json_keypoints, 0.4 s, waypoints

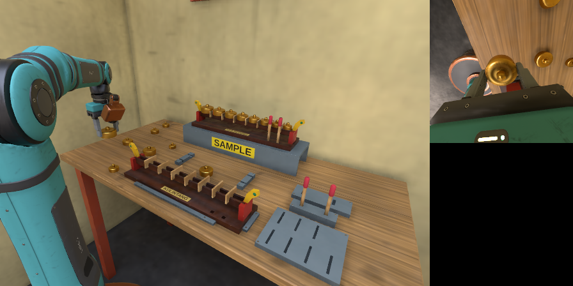R 230 489 145, 0 0 -100, 91 41 0, 62. Base. Camera 147 -459 479, 48 78 -41, 85 -52 1
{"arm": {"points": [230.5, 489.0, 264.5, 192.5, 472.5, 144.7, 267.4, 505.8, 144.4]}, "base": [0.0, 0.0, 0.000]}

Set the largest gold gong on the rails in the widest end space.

{"arm": {"points": [296.4, 371.2, 288.2, 263.5, 355.8, 168.3, 329.4, 385.2, 168.1]}}
